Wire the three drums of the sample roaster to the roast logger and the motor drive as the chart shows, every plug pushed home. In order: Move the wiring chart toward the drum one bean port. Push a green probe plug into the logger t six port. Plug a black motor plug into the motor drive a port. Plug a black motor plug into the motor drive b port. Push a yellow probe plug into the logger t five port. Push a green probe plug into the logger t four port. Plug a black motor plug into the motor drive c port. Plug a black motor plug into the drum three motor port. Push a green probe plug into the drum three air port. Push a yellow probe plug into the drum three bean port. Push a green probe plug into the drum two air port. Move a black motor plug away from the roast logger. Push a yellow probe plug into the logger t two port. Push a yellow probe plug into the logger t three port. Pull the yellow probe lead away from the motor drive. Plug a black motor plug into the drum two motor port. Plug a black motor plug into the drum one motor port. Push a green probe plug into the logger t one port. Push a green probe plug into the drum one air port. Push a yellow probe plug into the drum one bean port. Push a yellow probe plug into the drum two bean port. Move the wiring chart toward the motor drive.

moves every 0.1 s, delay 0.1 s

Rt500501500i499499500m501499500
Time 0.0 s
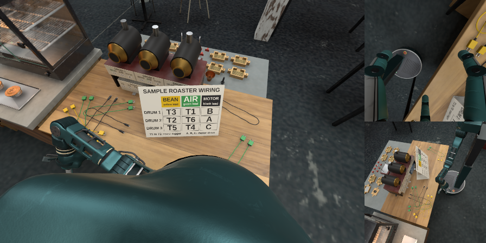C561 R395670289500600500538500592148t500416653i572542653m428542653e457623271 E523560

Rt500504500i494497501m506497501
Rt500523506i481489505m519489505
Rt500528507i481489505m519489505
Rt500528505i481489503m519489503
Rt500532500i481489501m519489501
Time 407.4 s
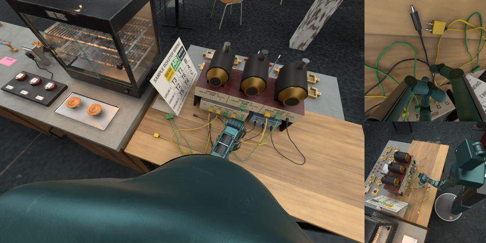C561 R550697325471591529435459564030t500529607i517510652m482510652e520640264 E519560

R501507498500497500500
R502513496500496500500
R502516496500496500500
R501516497500497500500
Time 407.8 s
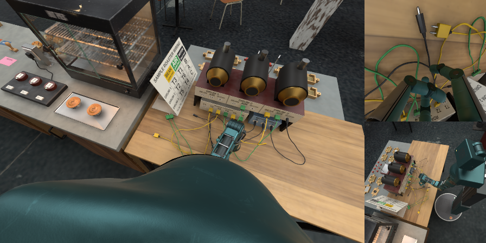C561 R551702323469591527432459560030t500529607i517510652m482510652e520640264 E519560

R501515499500498500500
R501512499
R500509499
R500506500
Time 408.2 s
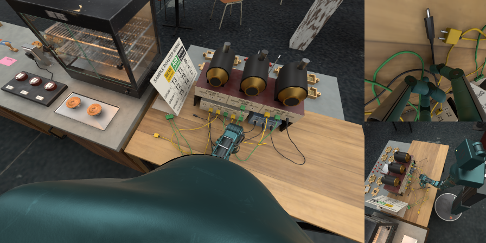C561 R551708323469591527431459559030t500529607i517510652m482510652e520640264 E519560

R500504500
hold
Rm501499501
Ri500500501
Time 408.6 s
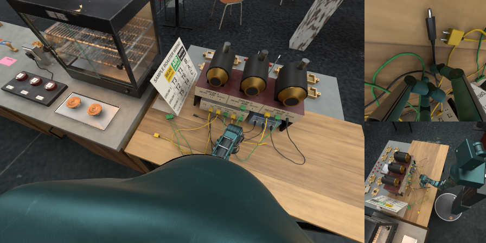C561 R551708323469591527431459559030t500529607i517510652m483510652e521640264 E519560

hold
hold
Ri492495501m508495501
Ri486492494m515491493
hold
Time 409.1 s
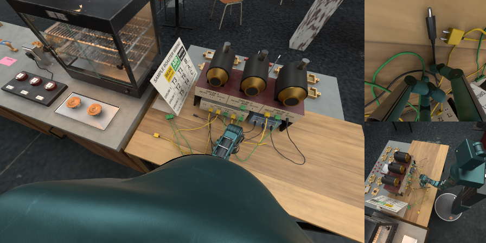C560 R552707324469591527431459559023t500529607i513508654m488507653e521640264 E519560

Ri492495495m508495495
Ri495497497m505497497
Ri495497497m505497497
hold
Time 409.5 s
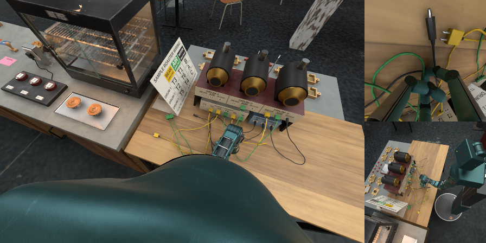C561 R551708323469591527431459559013t500529607i508504649m495503649e520640264 E519560

hold
Rt500500498
Rt500500497
hold
hold
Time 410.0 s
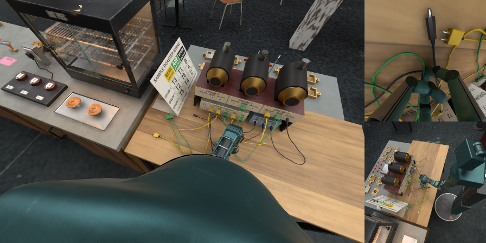C561 R551708323469591527431459559013t500529604i508504649m495503648e520640264 E519560

R503503498t500500501
R506503496
R509503494t500500502
R512503493t500500502
R513503493
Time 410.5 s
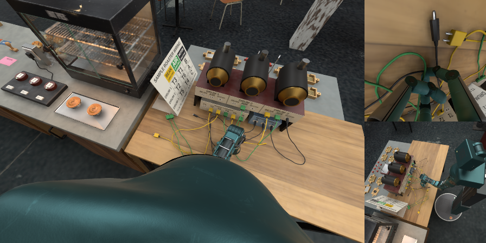C561 R555708322469591527431459559013t500529606i508505649m495503648e522640264 E519560

R512503494
R510503495t500500498
R508503496t500499497
R507503497
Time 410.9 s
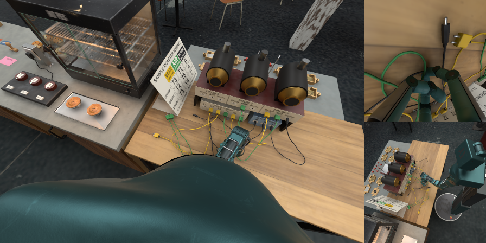C561 R558708320469591527431459559013t500529605i508505649m495503648e523639264 E519560

R505503498
R503503498
Rt500501501
hold
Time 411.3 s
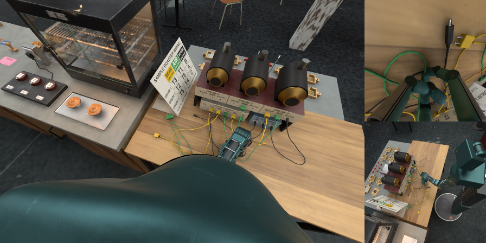C561 R559708319469591527431459559013t500529605i508505649m495503648e524639264 E519560

Rt500501502
Rt500500502
R500499499
R498495501500501500500t500500498
R493490506502505502500t500500497
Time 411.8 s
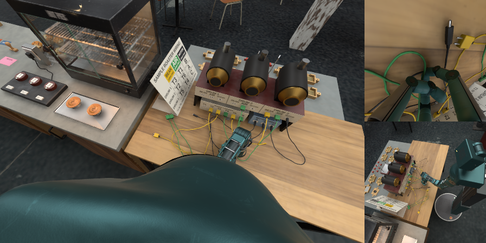C561 R559707319469591527431459559013t500529606i508504649m495503648e523639263 E519560

R488488510505511505500
R484489513507515507500t500499500
R483492515508517507500t500500501
R484495514507517506500
